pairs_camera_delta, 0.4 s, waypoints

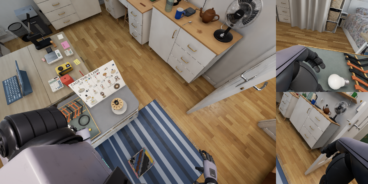R 428 473 723, 6 16 98, 39 -91 13, 96, tips 15 -12 123, 26 106 124, 5 106 125, -16 106 122, -40 102 103. L -543 331 853, -50 -16 85, 58 -79 19, 53, tips 15 -13 125, 24 -81 126, 5 -81 125, -11 -40 66, -27 -38 59. Base. Head 44 67. Camera 1008, 0 -39 -92

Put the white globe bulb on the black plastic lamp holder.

R: position x=+0 y=+0 z=+0 thumb thumb_x=+0 thumb_y=+0 thumb_z=+0 index index_x=+0 index_y=+0 index_z=+0 middle middle_x=+0 middle_y=+0 middle_z=+0 ring ring_x=+0 ring_y=+0 ring_z=+0 little little_x=+0 little_y=+0 little_z=+0 | L: position x=-36 y=+8 z=+38 rotation rx=-4.4 ry=-2.0 rz=+10.8 grip=+1 thumb thumb_x=+0 thumb_y=+0 thumb_z=+0 index index_x=+0 index_y=+0 index_z=+0 middle middle_x=+0 middle_y=+0 middle_z=+0 ring ring_x=+0 ring_y=+0 ring_z=+0 little little_x=+0 little_y=+0 little_z=+0 | base forward=+0 left=+0 turn_left=+0.0
